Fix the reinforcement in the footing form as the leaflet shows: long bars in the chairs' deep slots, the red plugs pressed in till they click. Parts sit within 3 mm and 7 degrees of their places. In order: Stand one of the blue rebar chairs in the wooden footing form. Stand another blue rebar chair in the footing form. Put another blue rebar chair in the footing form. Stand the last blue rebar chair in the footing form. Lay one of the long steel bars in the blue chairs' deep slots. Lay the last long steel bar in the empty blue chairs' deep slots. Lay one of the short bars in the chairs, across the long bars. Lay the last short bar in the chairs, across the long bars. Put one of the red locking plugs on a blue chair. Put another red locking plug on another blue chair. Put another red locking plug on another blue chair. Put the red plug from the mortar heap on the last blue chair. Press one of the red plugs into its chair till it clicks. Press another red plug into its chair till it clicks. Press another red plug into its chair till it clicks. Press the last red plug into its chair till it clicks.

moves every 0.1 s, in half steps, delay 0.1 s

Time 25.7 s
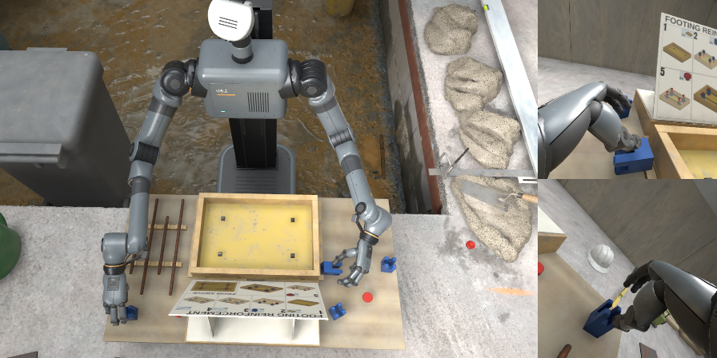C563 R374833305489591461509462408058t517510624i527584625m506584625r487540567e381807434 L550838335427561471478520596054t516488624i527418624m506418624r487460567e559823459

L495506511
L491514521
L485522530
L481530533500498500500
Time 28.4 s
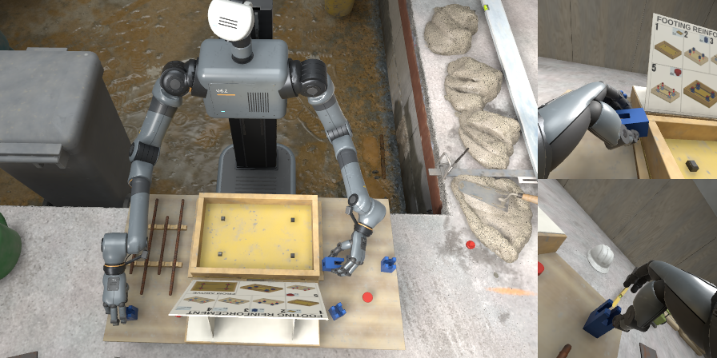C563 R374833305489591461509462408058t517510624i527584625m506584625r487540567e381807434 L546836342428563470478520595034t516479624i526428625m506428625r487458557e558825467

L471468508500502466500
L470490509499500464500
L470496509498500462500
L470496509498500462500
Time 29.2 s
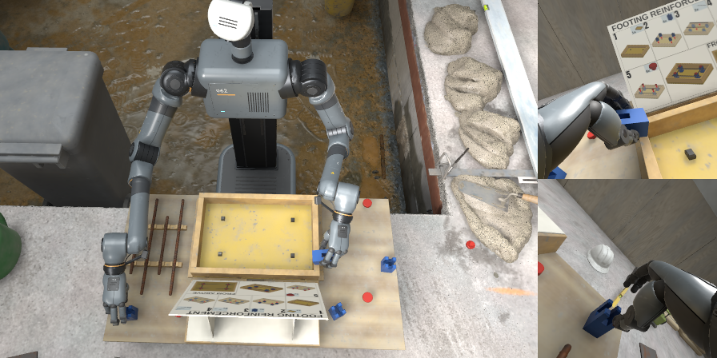C563 R374833305489591461509462408058t517510624i527584625m506584625r487540567e381807434 L535828346469590469492530595034t516479624i526428625m506428625r487458557e559825467

L470500509500500461500
L469500507498500462500
L470498509499500464500
L468500510501500463500
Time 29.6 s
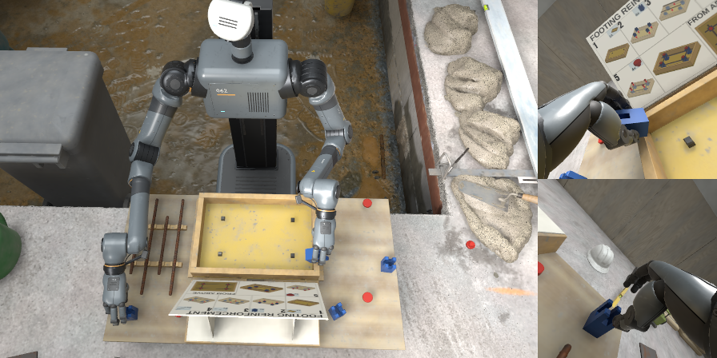C563 R374833305489591461509462408058t517510624i527584625m506584625r487540567e381807434 L529828348496595468501532595034t516479624i526428625m506428625r487458557e557825465

L468502510500502461500
L470502509500502461500
L470502509501500463500
L470500509498500462500
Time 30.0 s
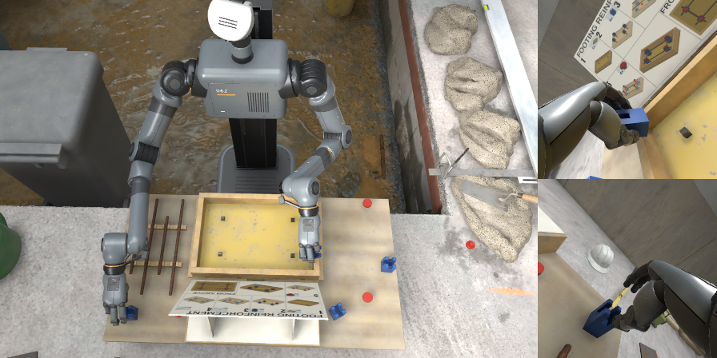C563 R374833305489591461509462408058t517510624i527584625m506584625r487540567e381807434 L524828350523592468511530595034t516479624i526428625m506428625r487458557e556825460

L470502509498500462500
L468502510500500461500
L470504509501500463500
L470504509501500463500
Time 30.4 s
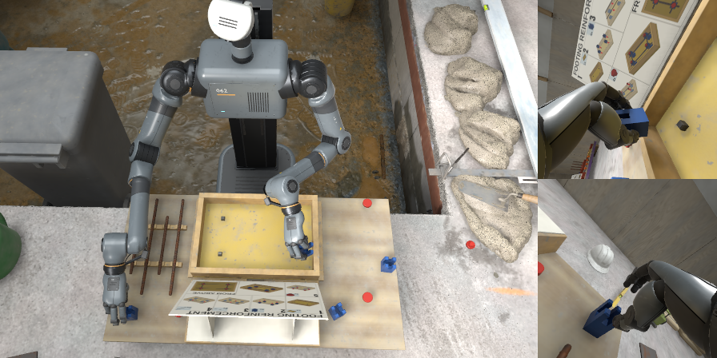C563 R374833305489591461509462408058t517510624i527584625m506584625r487540567e381807434 L518828352549581467519527594034t516479624i526428625m506428625r487458557e554824455

L470504509499502464500
L474506508499502467500
L479512508499500471500
L486520505501500480500
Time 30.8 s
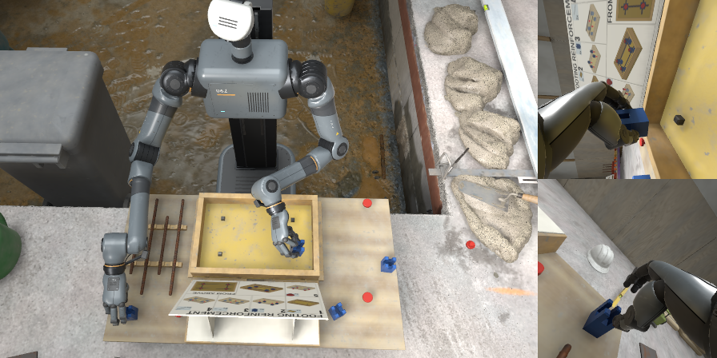C563 R374833305489591461509462408058t517510624i527584625m506584625r487540567e381807434 L512828354568565466526521594034t516479624i526428625m506428625r487458557e551824449

L491522501500500490500
L497516502
L498506501500500500500
L500502500
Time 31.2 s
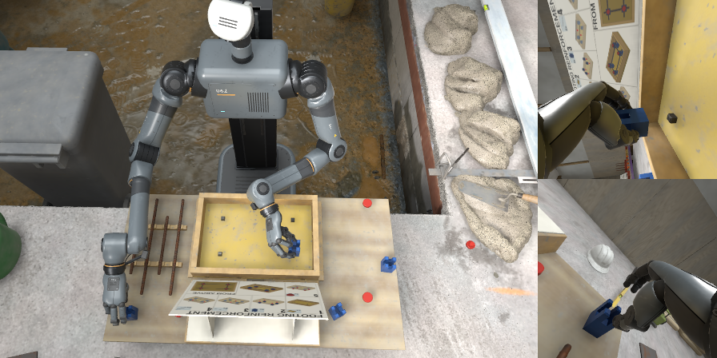C563 R374833305489591461509462408058t517510624i527584625m506584625r487540567e381807434 L510832354575558467528519594034t516479624i526428625m506428625r487458557e549824448

hold
hold
L500510500500498500500
L500522500
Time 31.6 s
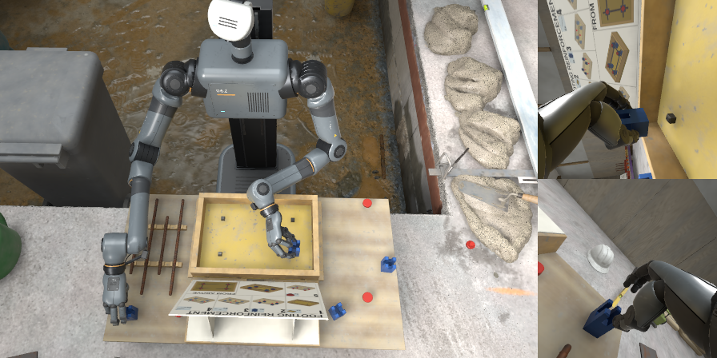C563 R374833305489591461509462408058t517510624i527584625m506584625r487540567e381807434 L510832354575558467528519594034t516479624i526428625m506428625r487458557e549824448

L499536498502496499500
L499542498502496499500
L497540500
L498532501
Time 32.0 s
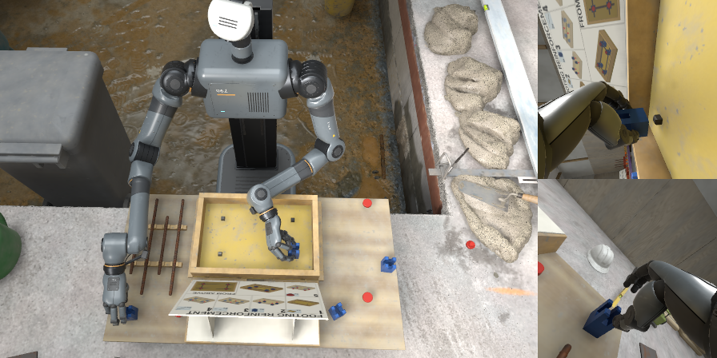C563 R374833305489591461509462408058t517510624i527584625m506584625r487540567e381807434 L510840354576557469525518595034t516479624i526428625m506428625r487458557e548825449

L501526502
L500520500
L500518500
L500516500
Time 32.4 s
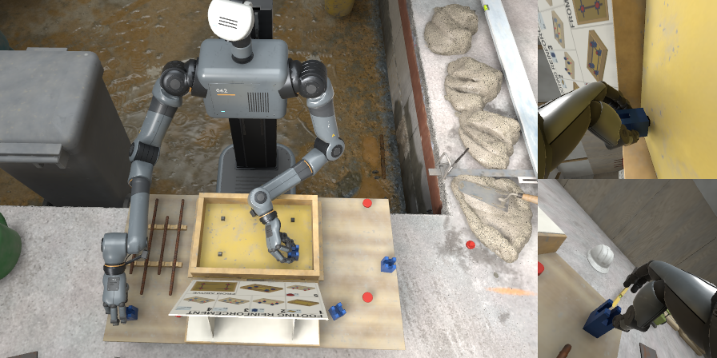C563 R374833305489591461509462408058t517510624i527584625m506584625r487540567e381807434 L510845354576557469525518595034t516479624i526428625m506428625r487458557e547825450

L501520502
L504524502
L500506493500500500500
hold
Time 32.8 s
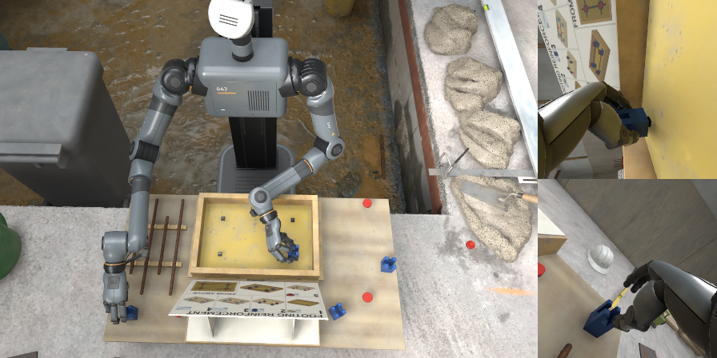C563 R374832306489591460509461408058t517510624i527584625m506584625r487540567e382807434 L510845354575558468525520595034t516479624i526428625m506428625r487458557e547825450

L500504493502500499500
hold
L499504496
L498502494 B500500500
L498496494500500500500
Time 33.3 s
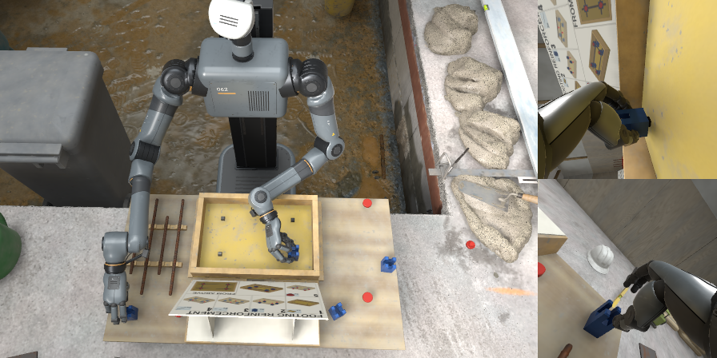C563 R374832305489591461509461408058t517510624i527584625m506584625r487540567e382807434 L510845354575558468525520595034t516479624i526428625m506428625r487458557e547825450

L498488497
L499480498
hold
L503494500
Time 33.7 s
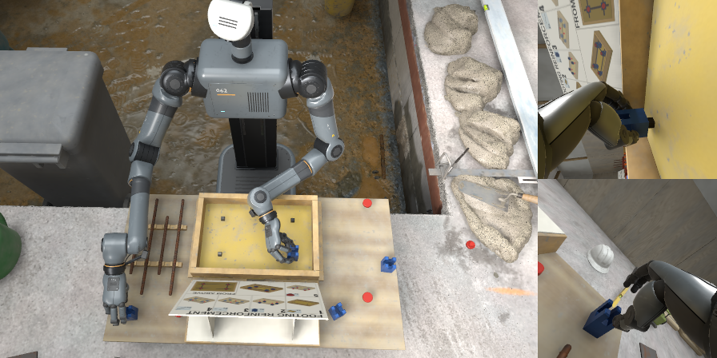C563 R374833305489591461509462408058t517510624i527584625m506584625r487540567e382807434 L510843353575558468525520595034t516479624i526429625m506428625r487458557e547825450

R502502499 L503498500t504479495r500499500
hold
B500500500
L500492500
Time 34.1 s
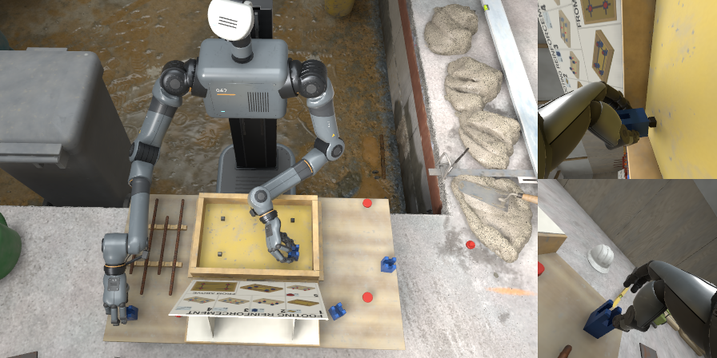C563 R374833305489591461509462408058t517510624i527584625m506584625r487540567e382807434 L510842353575558468525520595034t517480624i526429625m506429624r486457556e547825450

L500478500
L498458501
L498438504500502500500
L488442521500512500500
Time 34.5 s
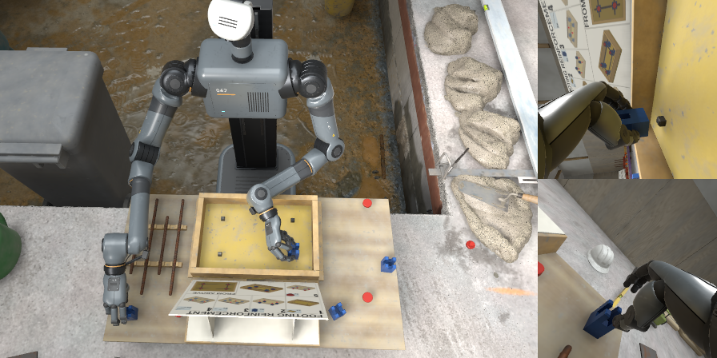C563 R374833305489591461509462408058t517510624i527584625m506584625r487540567e382807434 L510836353575558468525520595034t517480624i526429625m506429624r486457557e547824449

L474462543500526500500
L465482559500534497500
L465494564500536497500
L465500561500536500500e548490537
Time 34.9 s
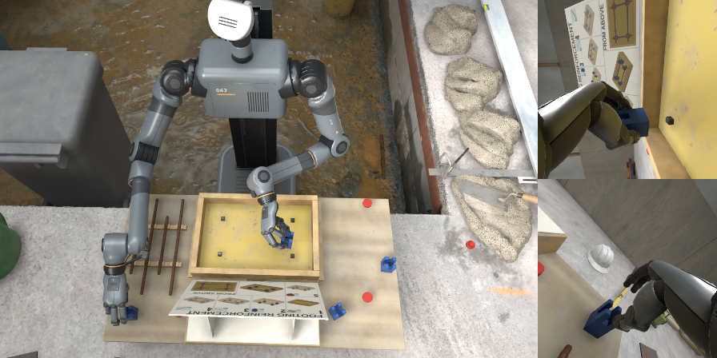C563 R374833305489591461509462408058t517510624i527584625m506584625r487540567e382807434 L504828362568557454544519588034t517480624i526429625m506429624r486457557e552824453

L465502561500536500500t501478495
L467516557502532499500
L470534551502530499500
L480552531500520500500
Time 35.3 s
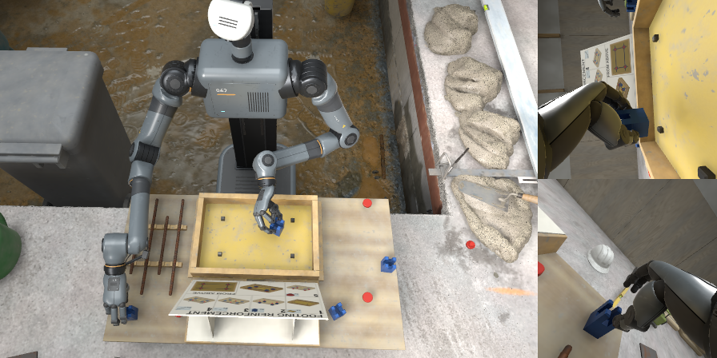C563 R374833305489591461509462408058t517510624i527584625m506584625r487540567e382807434 L496831375554557438565519574034t516480624i526429625m506429624r486457557e562822462

L494566512
L498562501
R500500500 L500546500
L500530500
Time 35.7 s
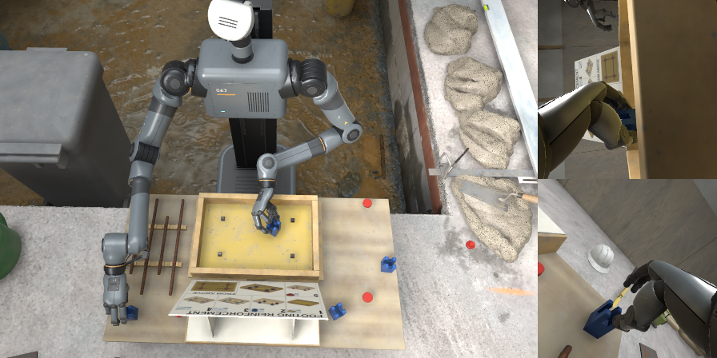C563 R374833305489591461509462408058t517510624i527584625m506584625r487540567e382807434 L494843377550557435569519570034t516480624i526429625m506429624r486457557e565821467

L500522500e503496498
L500514500e504496495
L500506500
hold
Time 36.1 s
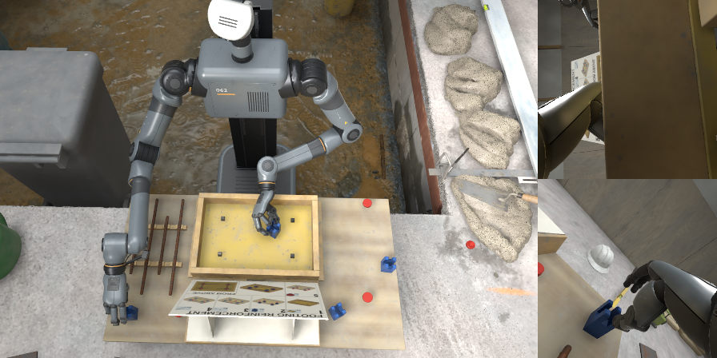C563 R374833305489591461509462408058t517510624i527584625m506584625r487540567e382807434 L494847377550557435569519570034t516479624i526429625m506428624r486457557e565821467

hold
Lt502486498i500506499m500507498
Lt501497500i500501500m500502500
Lt500501500i500499500m500499500
R500498500 L502500499t500501500i500498500m500498500
R500486500 Lt500501500i500498500m500498500
R501472502 Lt500502500i500498500m500498500
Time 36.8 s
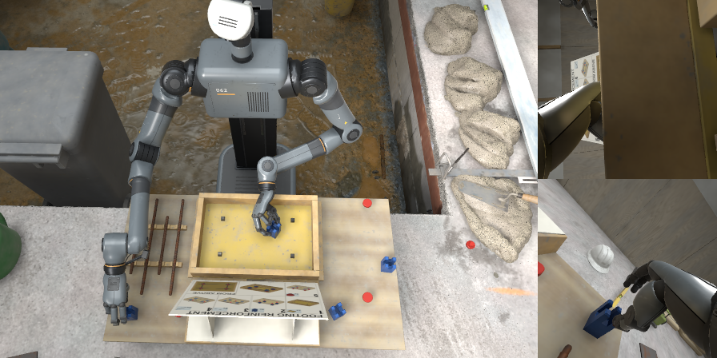C563 R374832305489591461509462408058t517510624i527584625m506584625r487540567e382807434 L494847377550557435569519570038t515482624i526427625m506426625r486457557e565821467

R510454510500498500500 Lt501506500i501494500m500494500r500501502
R522442524500494500500 L500496500t501510500i501489500m500489500r500502506
R542452549500488500500 L500486503r500503507
R560474571501482502500 L500472503t501505500r500502507
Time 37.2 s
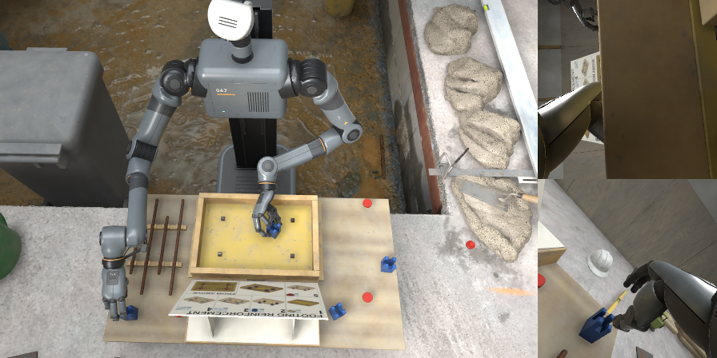C563 R377822308490591460512461409058t517510624i527584625m506584625r487540567e379806435 L494847377550557435569519570053t516488624i527419625m506418625r487459560e565821467

R568490579501480502500 L500450500
R571498580502480499500 L503430498t501496500i500503500m500503500r500500503
R574502580502480499500 L511416492501498504500i500502500m500502500
R575502579503478500500 L525416483500494510500t501489499i500504500m500505499r500499499
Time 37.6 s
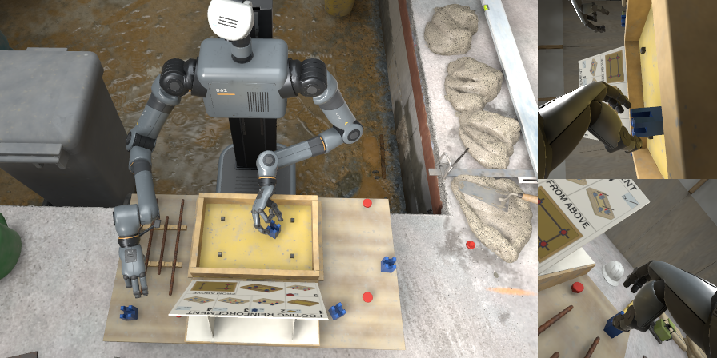C563 R392820325495591459525462411058t517510624i527584625m506584625r487540567e375812448 L494835377550558435569519570057t517490624i527417625m506416625r487460566e565820466

R580502576503478500500 L547444467500486517500t500500499i500501500m500501500r500500501e514490492
R584502570503478500500 L567478453501480526500t500493499i500505499m500505499r500500499
R589502564503478500500 L575496447501478529500t499504500i500501500m500500501r500500501
R592502557502478499500 L576498449499478530500
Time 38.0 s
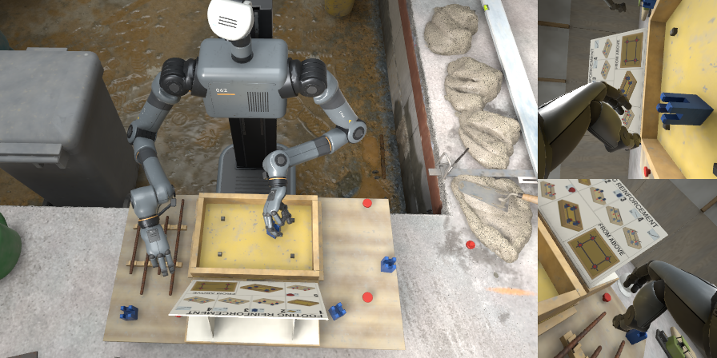C563 R410820341500592460539463416058t517510624i527584625m506584625r487540567e374815459 L505825369547566441557528577047t517484623i527421624m506420624r487460566e568819465

R596500552500480500500 L576498449499478530500i500498500m500498500
R598500548501480502500 L577498446499478530500t500502500i500499500
R600500542503478500500 L575498447499478530500e507496500
R601500539502478499500 L578498447501478529500
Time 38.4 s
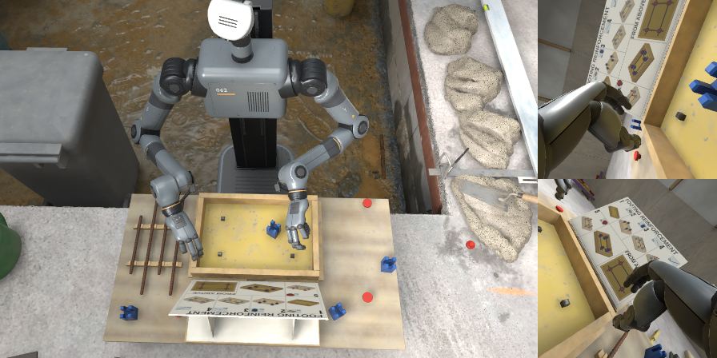C563 R431820353506592461552464423058t517510624i527584625m506584625r487540567e376818462 L522825358540576448536539585052t516487623i527419625m506419624r487459566e570817468

R600500537500480500500 L575498447501478529500
R601500539500480500500 L572498446499478530500
R601500539503478500500 L566498444499478530500
R601500539503478500500 L557498438501478529500
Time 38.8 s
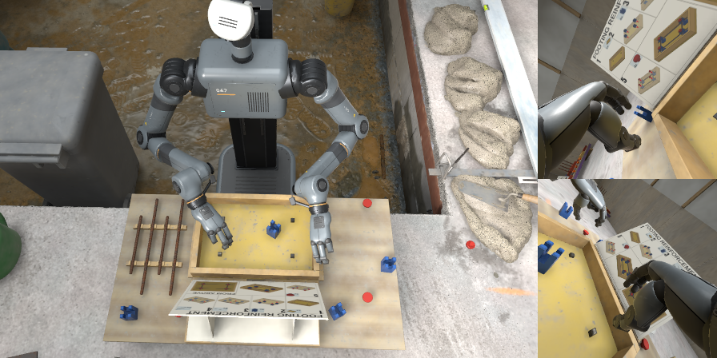C563 R453820361511592463563464431058t517510624i527584625m506584625r487540567e381820459 L538825347529584455512544589052t517488623i527419625m506419624r487459566e570817466

R603500538500480500500 L548498432501478529500
R600500537500480500500 L537498427501478529500
R601500539500480500500 L526498423499478530500e468498434
R597502537501480502500 L516498418499478530500e465494429
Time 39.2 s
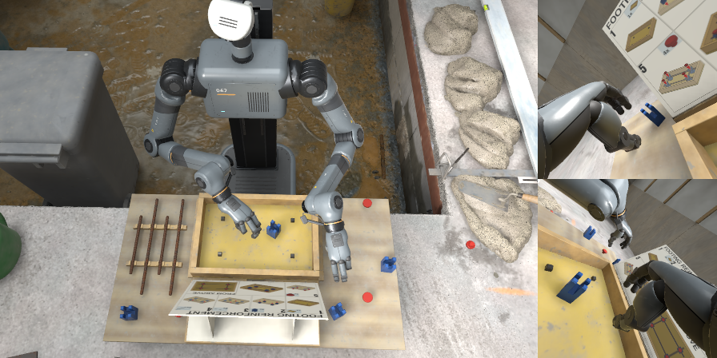C563 R475820369516592465574465442058t517510624i527584625m506584625r487540567e388822453 L547825331517590459486543589052t517488623i527419625m506419624r487459566e565818456

R587506534503482500500 L508498414501478529500e457490422
R571510528502484499500 L501500411500478527500e453486420
R547516518 L497508419500480524500
R521520509500496500500 L495516435499484520500
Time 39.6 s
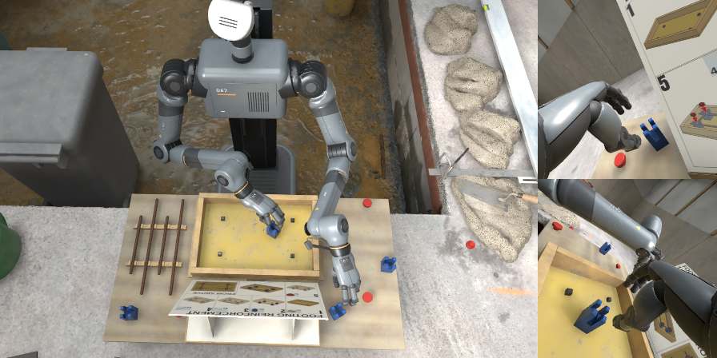C563 R493822376520593468580466451058t517510624i527584625m506584625r487540567e397823448 L548826313503592461463537585052t517488623i527419625m506419624r487459566e557816440

R508516504 L498520460499490513500
R501508502 L499522481499496506500
L498516494
L499508498
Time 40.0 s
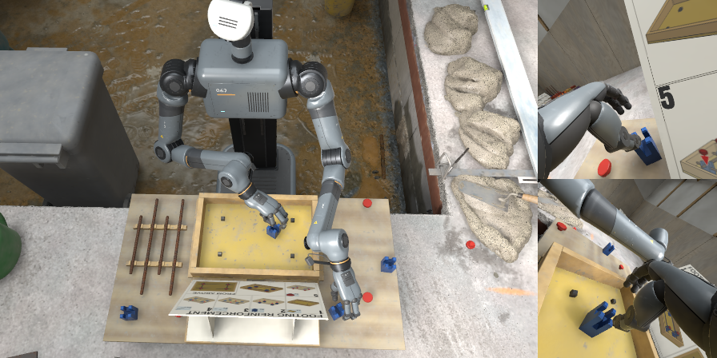C563 R495825377520593469581467452058t517510624i527584625m506584625r487540567e398824448 L548830305497592461455533583052t517488623i527419625m506419624r487459566e551814432

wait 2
R500500500
hold
R500502500 L501498502
R500510500 L502488503
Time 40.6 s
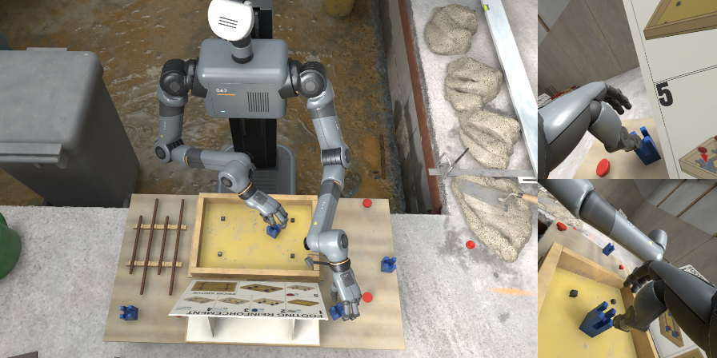C563 R495825377520593469581466452058t517510624i527584625m506584625r487540567e398824449 L548831305498592461455534583052t517488623i527419625m506419624r487459566e551814432

R500522500 L507478507499502498500t500503500i500497500m500498500
R498536501499502498500 L525474522501508494500m500497500
R498546501 L545476539500514490500
R498550501500502500500 L565486554501520487500
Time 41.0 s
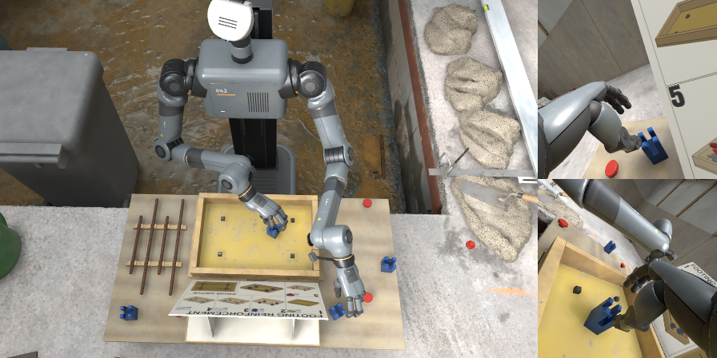C563 R494831377520593468580466451058t517510624i527584625m506584625r487540567e398825451 L552826308499592461459535584057t517490623i527417625m506417624r487459566e553814433

R500548500500502500500t500503500i500498500m500497500 L577494563501526484500
R500540500t500509500i499492500m500492500 L581500566501528484500
R500526500t500512500i499488500m500488500 L582500567500526483500e584470580
R500512500t500511500i499488500m500488500 L580500568500526483500e579460581
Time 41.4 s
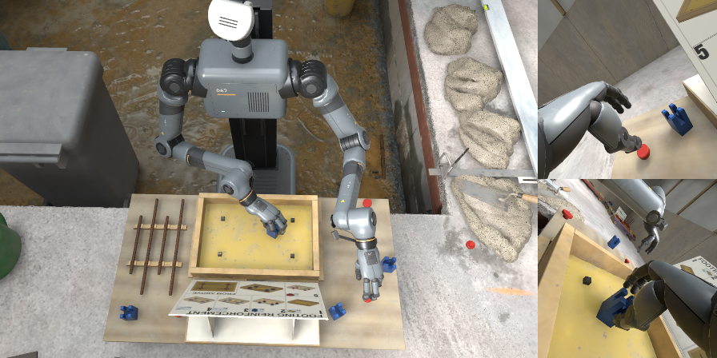C563 R494840376520593468580466450048t517515624i527580625m506579625r487540567e397826455 L568825322502592461480538590058t516490623i527416625m506416624r487459566e569813447

R500504500t500510500i499488500m500488500 L580502568501526484500e574450580
Rt500505500i499494500m500498500 L580502568501526484500e570440578
Rt500502499i500498499m500498499 L578504565501526484500
Rt501509497i500496498m500496497r500500498 L565516554501522487500
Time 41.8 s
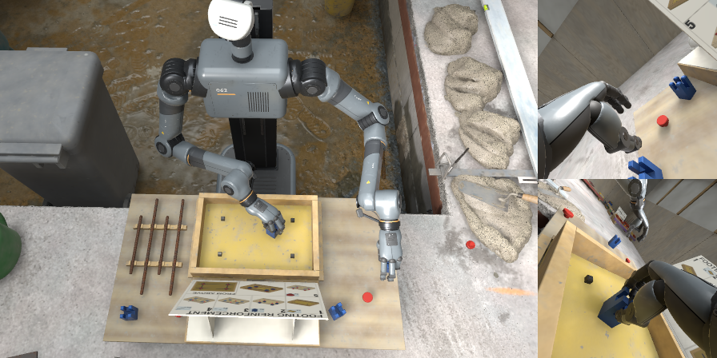C563 R495841377520593468580466450033t517521624i526570625m506571625r487540567e397826456 L586825337507592460503539592058t516490623i527416625m506416624r487459566e585802465

Rt502517496i499492498m500491497r500500497 L550526540500516490500
Rt502518496i499491498m500491497 L530532525501508494500
R500500500t502518496i499490498m500490497r500500497 L512528511500504497500
Rt502519496i499490498r500500497 L502520503
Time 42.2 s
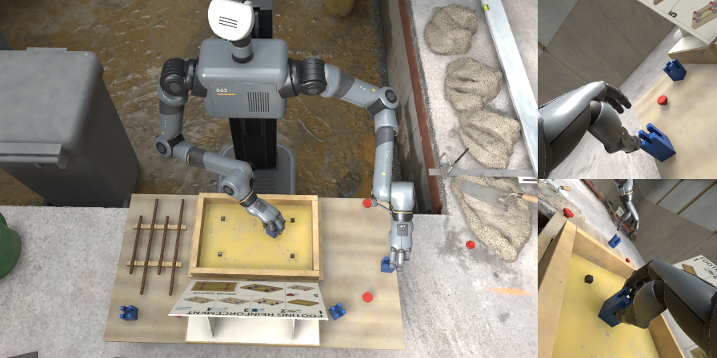C563 R494841376520593468580466450030t517522623i526569624m506569624r487540564e397826456 L595831345508591460515539591058t516490623i527416625m506416624r487459566e592792475

Rt502520495
R504496502500496500500r500500497 L499502498
R509492506500490500500
R518484512500482500500
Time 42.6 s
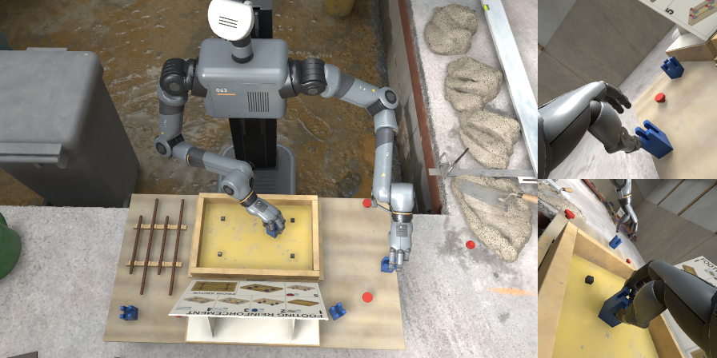C563 R495840377520593468581466452029t516522623i525568624m506568624r487540560e397826455 L595832345509591460516539591058t516490623i527416625m506416624r487459566e592793475

R524476517500476500500r500501497
R532468521500470500500
R536464523500466500500
R538464522500464500500
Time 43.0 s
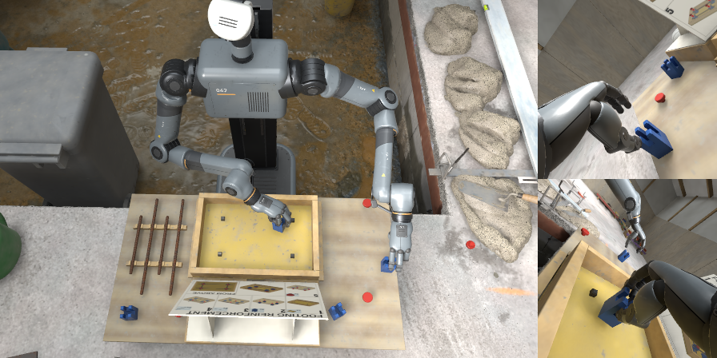C563 R501835381526593473589466469029t516522623i525568624m506568624r487541557e395822448 L595832345509591460516539591058t516490623i527416625m506416624r487459566e592793475

R538466522502464499500m500492498r500502499
R535468522502466499500
R528472519500472500500
R519480513500480500500
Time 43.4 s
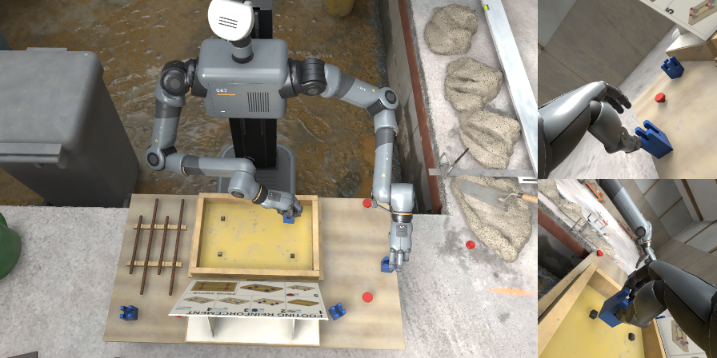C563 R510828386532593480594466493029t516522623i525568624m506568624r486543556e394815435 L595832345509591460516539591058t516490623i527416625m506416624r487459566e592793475

R513488508502486499500
hold
R501500502
hold
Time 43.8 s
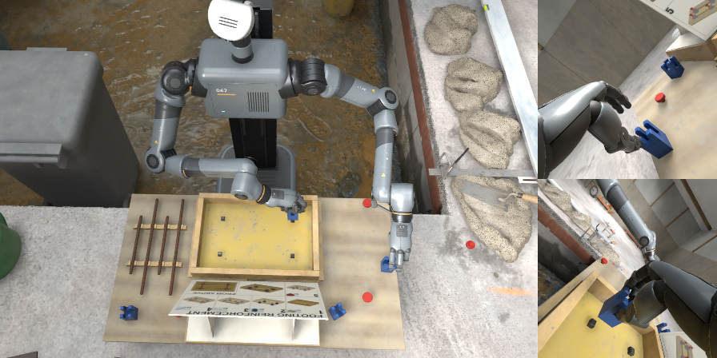C563 R512826388534593483594466500029t516522623i525568624m506568624r486543556e395812430 L595832345509591460516539591058t516490623i527416625m506416624r487459566e592793475

hold
R500500500
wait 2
R502508499500500503500
R503520500499500506500
